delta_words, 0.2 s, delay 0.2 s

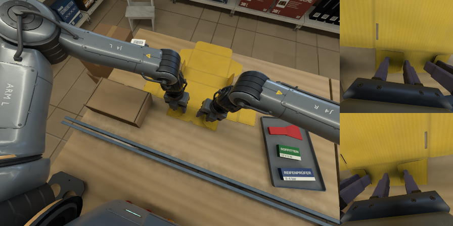R 156 580 211, -18 98 8, 91 20 -35, 40. L 47 583 250, 19 98 -7, 91 -20 -36, 40. Base. Camera 1467, 0 93 36, 100 0 0

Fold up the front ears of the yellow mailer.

R left 7 down 5 near 20 tipaway 0 open 1 L left 8 down 2 near 19 tipaway 0 open 1 B500500500
